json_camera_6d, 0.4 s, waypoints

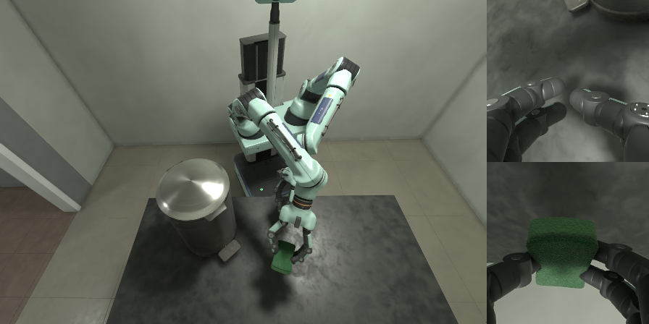R 147 305 733, -21 95 24, 95 25 -19, 42, tips 0 -37 177, 15 28 178, -15 26 178. L 159 186 914, -31 91 26, -46 -39 80, 4, tips 0 14 176, 15 -13 178, -15 -13 178. Camera 968, -5 -65 -76
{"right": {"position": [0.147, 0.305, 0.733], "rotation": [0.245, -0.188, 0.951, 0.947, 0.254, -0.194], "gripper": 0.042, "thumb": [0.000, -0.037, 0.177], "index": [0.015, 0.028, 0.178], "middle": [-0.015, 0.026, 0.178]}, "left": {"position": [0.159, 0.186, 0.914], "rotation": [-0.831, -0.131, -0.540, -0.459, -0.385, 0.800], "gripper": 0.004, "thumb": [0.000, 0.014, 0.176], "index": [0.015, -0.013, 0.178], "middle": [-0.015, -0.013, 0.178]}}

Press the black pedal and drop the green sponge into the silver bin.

{"right": {"position": [0.124, 0.229, 0.720], "rotation": [0.423, -0.073, 0.903, 0.816, 0.463, -0.345], "gripper": 0.027, "thumb": [0.000, -0.032, 0.175], "index": [0.015, 0.024, 0.177], "middle": [-0.015, 0.024, 0.178]}, "left": {"position": [0.100, 0.225, 0.898], "rotation": [-0.805, -0.285, -0.520, -0.413, -0.361, 0.836], "gripper": 0.004, "thumb": [0.000, 0.014, 0.176], "index": [0.015, -0.013, 0.178], "middle": [-0.015, -0.013, 0.178]}}
